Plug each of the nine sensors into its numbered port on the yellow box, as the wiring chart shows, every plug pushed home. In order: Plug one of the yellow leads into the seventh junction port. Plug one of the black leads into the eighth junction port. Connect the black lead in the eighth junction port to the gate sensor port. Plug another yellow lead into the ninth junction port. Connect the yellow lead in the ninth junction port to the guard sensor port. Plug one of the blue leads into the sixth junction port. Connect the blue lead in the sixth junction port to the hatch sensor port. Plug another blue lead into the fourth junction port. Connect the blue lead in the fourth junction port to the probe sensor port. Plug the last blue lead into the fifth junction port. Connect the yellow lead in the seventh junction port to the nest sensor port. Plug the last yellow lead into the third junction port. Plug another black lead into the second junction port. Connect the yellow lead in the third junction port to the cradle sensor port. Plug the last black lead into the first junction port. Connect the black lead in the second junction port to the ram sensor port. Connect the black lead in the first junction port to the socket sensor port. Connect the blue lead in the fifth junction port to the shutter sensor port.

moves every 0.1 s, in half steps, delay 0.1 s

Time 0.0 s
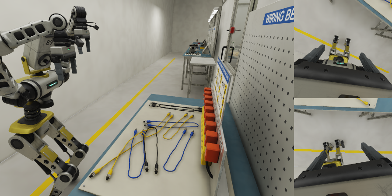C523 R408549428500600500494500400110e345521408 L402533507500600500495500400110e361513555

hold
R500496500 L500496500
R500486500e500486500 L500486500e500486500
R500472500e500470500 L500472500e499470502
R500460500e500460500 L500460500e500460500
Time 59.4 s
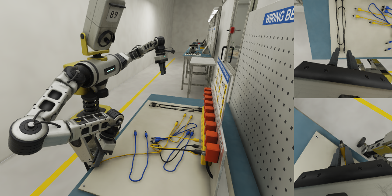C523 R440632383461589477451501587014e413568345 L526571529517598490450500414024e479542591

R505442504504502501500
R516408501500508500500e509466492
R528394505500516500500e523466493
R544402508500536500500e537470495
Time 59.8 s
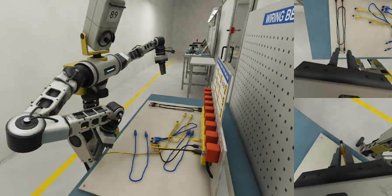C523 R443618384460589479454500589014e415562343 L526571529517598490450500414024e479542591

R557422512499558502500e546472496
R562448516499572502500e539472496
R564474517500580500500e531482502
R566486517501584498500e520494502
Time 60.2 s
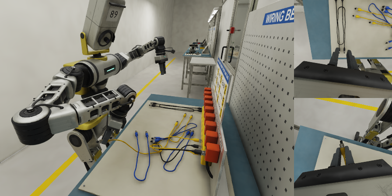C523 R453604386455589495489500599014e422558343 L526571529517598490450500414024e479542591

R568488516501584498500e513496500
R570488517501582498500
R570486517501582498500
R571486515500584500500
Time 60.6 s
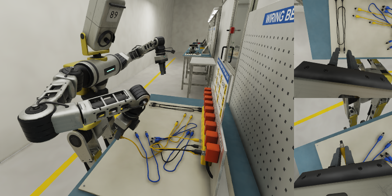C523 R468601390461589522550500587014e426557343 L526571529517598490450500414024e479542591

R572488513500584500500
R572488513501584498500
R572488511499584497500
R575488508498584499500
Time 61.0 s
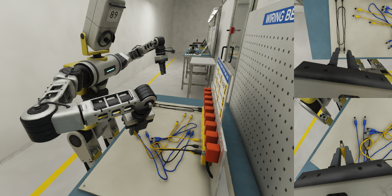C523 R483599393481589541591500541014e427557344 L526571529517598490450500414024e479542591

R575488508500582500500
R573486507500582500500
R572486505500584500500
R575486503501584498500
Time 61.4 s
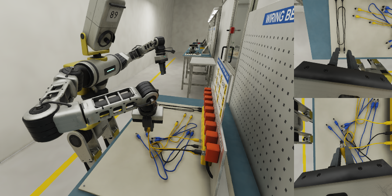C523 R502595395512590542596501473014e430557344 L526571529517598490450500414024e479542591

R573486503501584498500
R571482502500584500500
R570478500500584500500
R570476500500584500500e561484520
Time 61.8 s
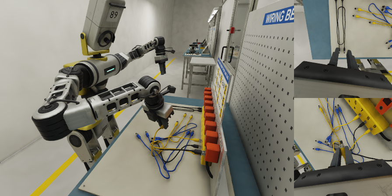C523 R515593395532590530568500426014e435556345 L526571529517598490450500414024e479542591

R568480499500584500500e566482524
R566488498500584500500e575488533
R564496498502584501500e577494540
R563504495502572501500e572492543
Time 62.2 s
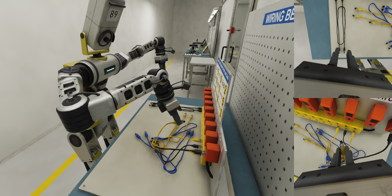C523 R530589395543590505512500401014e449554351 L526571529517598490450500414024e479542591

R557516493500556500500
R549528491500534500500
R542530488501514498500
R524522491
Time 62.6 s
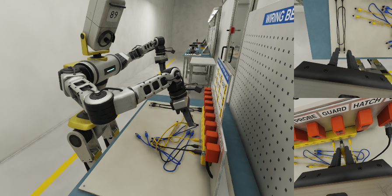C523 R544593393541590487469500405014e463554360 L526571529517598490450500414024e479542591

hold
hold
hold
hold
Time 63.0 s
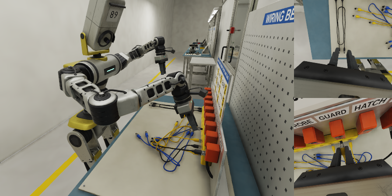C523 R546595393542590487469500405014e464555360 L526571529517598490450500414024e479542591

R507500498
R514498496499500502500
R518498495
R519500494
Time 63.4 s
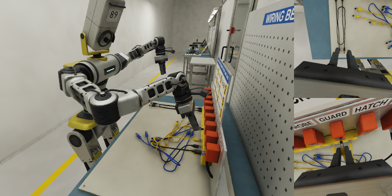C523 R547594392541590487469500405014e465555361 L526571529517598490450500414024e479542591

R521500494
R523500493499500497500
R521500492
R516500495
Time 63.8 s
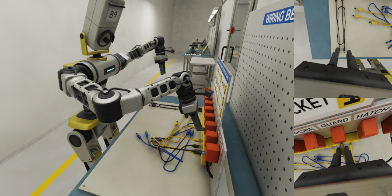C523 R550594391540591486469499405014e467554363 L525571529517598490450500414024e479542591

hold
hold
R517500493499500496508
R519500494
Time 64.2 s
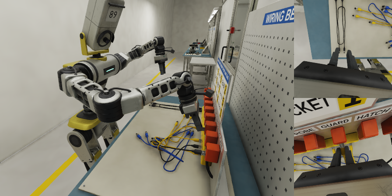C523 R550594391539591486469499405014e467554363 L525571529517598490450500414024e479542591

hold
hold
hold
R503500499
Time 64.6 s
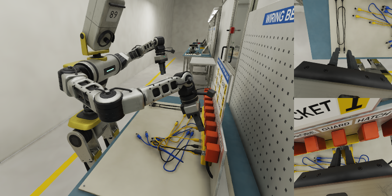C523 R551594391540591486469499405014e467554364 L526571529517598490450500414024e479542591

R498500499
R497500501
R497500501500500500515
R497500501500500500510
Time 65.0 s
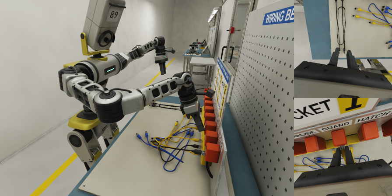C523 R551594391541590486469500405030e467555363 L526571529517598490450500414024e479542591

hold
hold
R498498499
R492478504
R489458515500494500500
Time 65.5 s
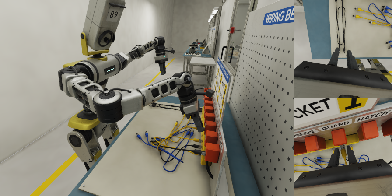C523 R551594391541590486469500405024e466554363 L526571529517598490450500414024e479542591

R494466551500474500500
R506486586500452500500e516494516
R513506607499440502500e527500528
R514520612499436502500e529508533
